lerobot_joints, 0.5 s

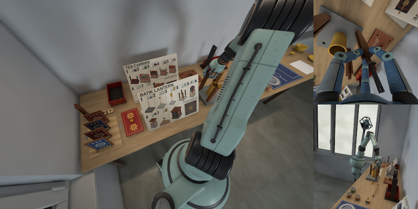R joints 59 32 96 27 40 -65, 344 -464 1009, 29 -6 -95, 93 -20 30, 19, tips 0 -15 147, 17 8 151, -17 8 151. Torso joints 311. Base. Head -32 57. Camera 28 173 1550, 46 -29 -84, -53 -85 0
{"j1.pos": 58.7, "j2.pos": 31.8, "j3.pos": 96.4, "j4.pos": 26.9, "j5.pos": 39.9, "j6.pos": -65.3, "grip.pos": 13, "thumb_x.pos": 0.0, "thumb_y.pos": -15.4, "thumb_z.pos": 146.8, "index_x.pos": 16.5, "index_y.pos": 8.2, "index_z.pos": 151.1, "middle_x.pos": -16.8, "middle_y.pos": 7.8, "middle_z.pos": 150.9, "t1.pos": 311.3, "forward.pos": 0.0, "left.pos": 0.0, "turn_left.pos": 0.0, "pan.pos": -32.0, "tilt.pos": 57.3}

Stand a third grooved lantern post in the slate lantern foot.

{"j1.pos": 59.0, "j2.pos": 32.5, "j3.pos": 97.8, "j4.pos": 29.3, "j5.pos": 38.1, "j6.pos": -69.3, "grip.pos": 3, "thumb_x.pos": 0.0, "thumb_y.pos": -11.5, "thumb_z.pos": 145.1, "index_x.pos": 5.4, "index_y.pos": 5.3, "index_z.pos": 147.1, "middle_x.pos": -5.6, "middle_y.pos": 3.2, "middle_z.pos": 146.6, "t1.pos": 311.3, "forward.pos": 0.1, "left.pos": 0.0, "turn_left.pos": 0.0, "pan.pos": -31.9, "tilt.pos": 57.2}
